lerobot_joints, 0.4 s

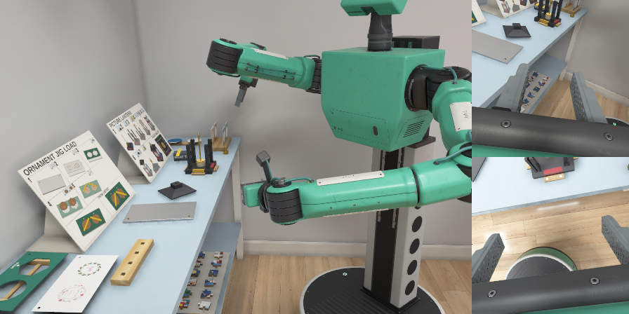R joints 105 2 77 143 91 94 -104, 229 -547 307, 30 -20 -93, -66 -75 -6, 110. L joints 75 39 -88 80 -19 65 -94, 608 61 231, -30 -93 -20, -95 31 0, 47. Torso joints 639. Base. Camera 1157 821 637, -52 -79 -33, -83 56 -5
{"right_j1.pos": 104.8, "right_j2.pos": 1.7, "right_j3.pos": 77.3, "right_j4.pos": 142.9, "right_j5.pos": 91.0, "right_j6.pos": 93.8, "right_j7.pos": -103.7, "right_grip.pos": 100, "left_j1.pos": 75.1, "left_j2.pos": 38.8, "left_j3.pos": -87.7, "left_j4.pos": 80.3, "left_j5.pos": -18.8, "left_j6.pos": 64.7, "left_j7.pos": -94.5, "left_grip.pos": 42, "t1.pos": 638.6, "forward.pos": 0.0, "left.pos": 0.0, "turn_left.pos": 0.0}

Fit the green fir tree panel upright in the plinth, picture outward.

{"right_j1.pos": 105.4, "right_j2.pos": 5.6, "right_j3.pos": 77.4, "right_j4.pos": 137.9, "right_j5.pos": 91.3, "right_j6.pos": 93.6, "right_j7.pos": -102.1, "right_grip.pos": 86, "left_j1.pos": 75.1, "left_j2.pos": 38.8, "left_j3.pos": -87.7, "left_j4.pos": 80.3, "left_j5.pos": -18.8, "left_j6.pos": 64.7, "left_j7.pos": -94.5, "left_grip.pos": 42, "t1.pos": 638.7, "forward.pos": 0.0, "left.pos": -0.2, "turn_left.pos": 0.0}
